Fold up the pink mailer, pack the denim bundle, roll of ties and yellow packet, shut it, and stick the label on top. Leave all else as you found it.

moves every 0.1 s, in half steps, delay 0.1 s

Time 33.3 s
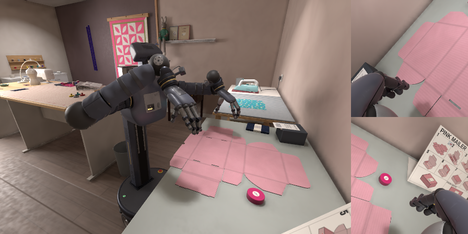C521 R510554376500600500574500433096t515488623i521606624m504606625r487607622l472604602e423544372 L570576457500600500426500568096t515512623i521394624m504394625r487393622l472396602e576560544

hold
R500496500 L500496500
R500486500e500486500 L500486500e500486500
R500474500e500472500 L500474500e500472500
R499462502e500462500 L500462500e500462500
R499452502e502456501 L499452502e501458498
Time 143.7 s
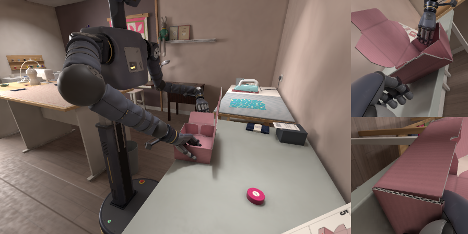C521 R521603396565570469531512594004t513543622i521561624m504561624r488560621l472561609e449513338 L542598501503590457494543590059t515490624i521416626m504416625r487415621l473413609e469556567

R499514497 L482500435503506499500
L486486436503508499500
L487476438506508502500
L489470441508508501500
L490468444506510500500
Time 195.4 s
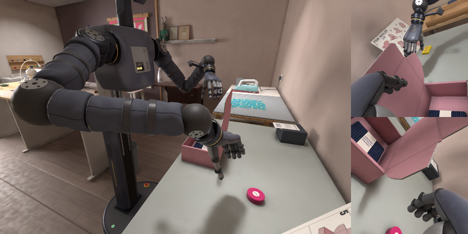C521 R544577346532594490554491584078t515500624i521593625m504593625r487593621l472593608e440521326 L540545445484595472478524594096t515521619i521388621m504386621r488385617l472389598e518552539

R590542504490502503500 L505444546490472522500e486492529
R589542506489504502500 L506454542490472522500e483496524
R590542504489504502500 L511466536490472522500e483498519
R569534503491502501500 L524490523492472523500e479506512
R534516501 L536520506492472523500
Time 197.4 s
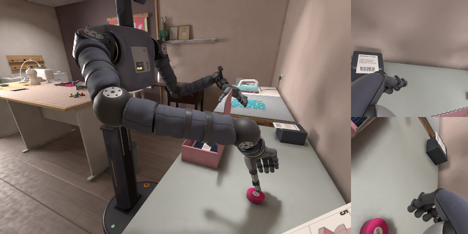C521 R567588347529594481556500583078t515500624i521593625m504593625r487593621l472593608e466526338 L579560459475561425405500531096t515521619i521388621m504386621r488385617l472389598e502562537

hold
hold
hold
L498500499
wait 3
R501532503
R501564504
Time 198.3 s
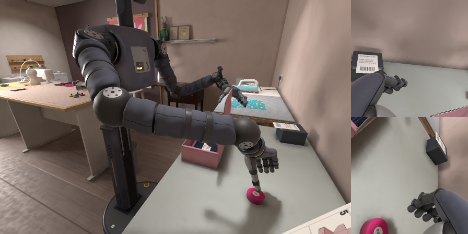C521 R568588347529594481556500583078t515500624i521593625m504593625r487593621l472593608e466526338 L579560459475562425405500531096t515521619i521388621m504386621r488385617l472389598e502562537

R500578506
R501568503
R500552500
R498534499
R500516500
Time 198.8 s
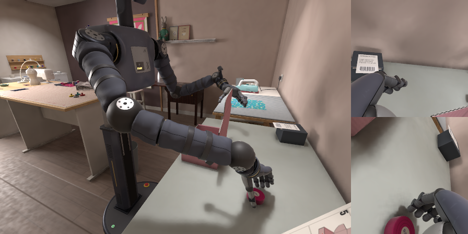C521 R568606348529594481556500583078t515500624i521593625m504593625r487593621l472593608e469534346 L579560459475562425405500531096t515521619i521388621m504386621r488385617l472389598e502562537

hold
R500500500
hold
Rt500504500i500496500m500496500r500495500l500495501
Rt500505500i500495500m500495500l500494501
Rt500505500i500495500m500495500r500495500l500495501 L500500500
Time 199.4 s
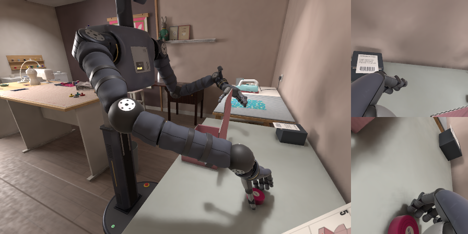C521 R568607348529594481556500583074t515502624i521592625m504591625r487591621l473589609e470535346 L579560459475562425405500531096t515521619i521388621m504386621r488385617l472389598e502562537

Rt500505500i500495500m500495500r500495500l499499499
Rt500505500i500495500m500495500r500495500l499502499
Rt500504500i500495500m500495500r500495500l499503498
Rt500504500i500495500m500495500r500495500l499504498
Rt500504500i500495500m500495500r500495500l499504498
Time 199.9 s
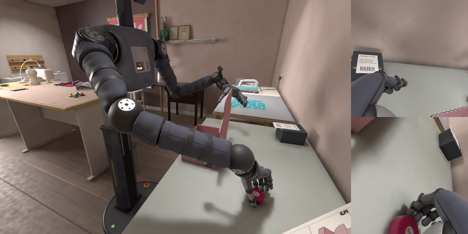C521 R568607348529594481556500583059t515509624i521585625m504583625r487583621l473582611e470535346 L579560459475562425405500531096t515521619i521388621m504386621r488385617l472389598e502562537

Rt500504500i500495500m500495500r500495500l499508498
Rt500504500i500495500m500495500r500495500
Rt500504500i501495500m500495500r500495500
Rt499500500i501495500m500495500r500495500
Rt500503500i500499500m500499500r500497500
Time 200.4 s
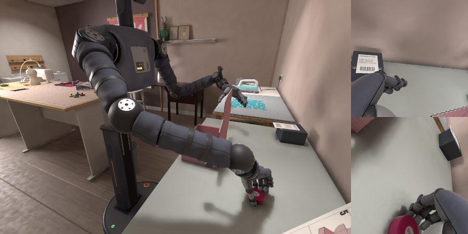C521 R568606348529594481556500583049t515513625i521579625m504576626r487575622l472590609e470535346 L579560459475562425405500531096t515521619i521388621m504386621r488385617l472389598e502562537

Rt500510499i500496500m500499499
Rt501518498i500494500m500498499
Rt501518497i500492499m500496499
Rt501517497i500489498m500493498r500498500
Rm501492498
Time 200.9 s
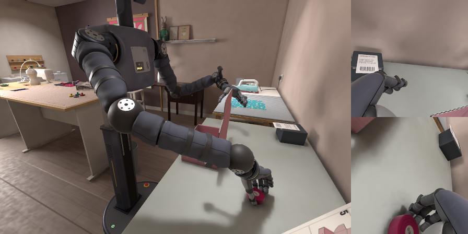C521 R568606348529594481556500583046t515517624i521579626m504577625r487573621l472590609e469534346 L579560459475562425405500531096t515521619i521388621m504386621r488385617l472389598e502562537

R500498500
R500484500
R500468500
R500448500e490470473
R500436500
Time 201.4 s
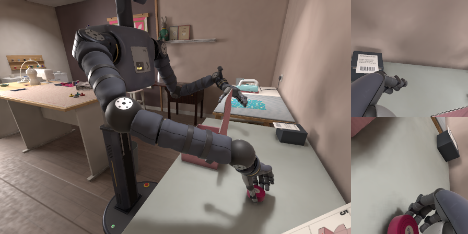C521 R568602348528594481556500583046t515516624i521579625m504576625r487571621l472590609e469533345 L579560459475562425405500531096t515521619i521388621m504386621r488385617l472389598e502562537

R501430498
R500436500
R500458500
hold
hold
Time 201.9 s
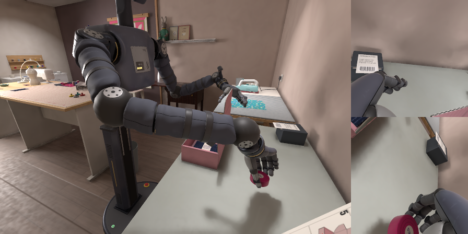C521 R568588348529594481556500583046t515516624i521579625m504576625r487571621l472590609e466526338 L579560459475562425405500531096t515521619i521388621m504386621r488385617l472389598e502562537

hold
hold
R479462512
R458422524500498500500t502517497
R448402527500496500500
R447406526e452454460
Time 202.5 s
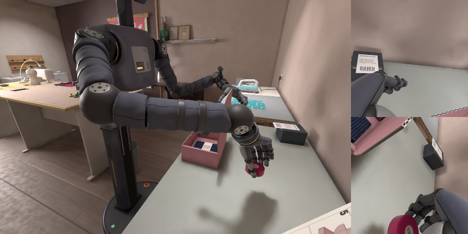C521 R562578351529594481555500583046t516516624i521579625m504576625r487571621l472590609e461523334 L579560459475562425405500531096t515521619i521388621m504386621r488385617l472389598e502562537

R448406527e455452465
R450408527501498503500e461454472
R452406528501496503500
R450406527500496500500
R448406527500496500500
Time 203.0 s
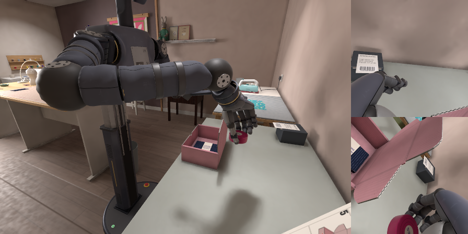C521 R549553358529594482553500585046t517516624i521579625m504576625r487571621l472590609e449511325 L579560459475562425405500531096t515521619i521388621m504386621r488385617l472389598e502562537

R448408527
R448408527
R446410528502496501500
R436422533
R422438536499496502500e455468491
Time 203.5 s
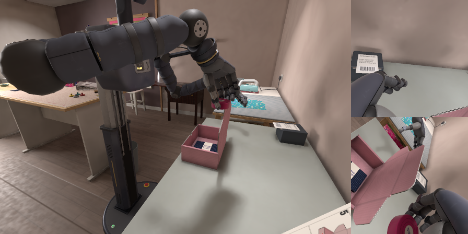C521 R535529365530594483551500586046t517516624i521579625m504576625r487571621l472590609e440502322 L579560459475562425405500531096t515521619i521388621m504386621r488385617l472389598e502562537

R410462539499496502500e439472492
R405482541
R409504549502498501500
R423522556502496501500
R468544563
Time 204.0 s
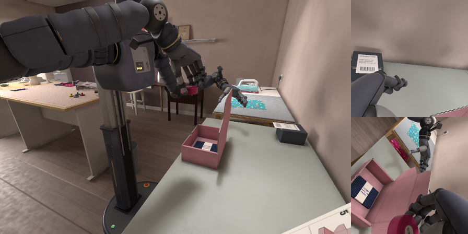C521 R511523376530594483549500587046t517516624i521579625m504576625r487571621l472590609e425496320 L579560459475562425405500531096t515521619i521388621m504386621r488385617l472389598e502562537

R512564568499496502500
R542574568
R552574563500496500500
R553574561
R550572562501496498500
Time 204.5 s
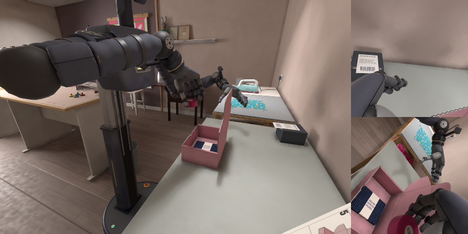C521 R517540394530594484546500589046t517516624i521579625m504576625r487571621l472590609e437504321 L579560459475562425405500531096t515521619i521388621m504386621r488385617l472389598e502562537

R550572562t500517497i499489499m500494499e579546529
R551572560500498500500
R553574561500498500500
R553574561500496500500
R553574561
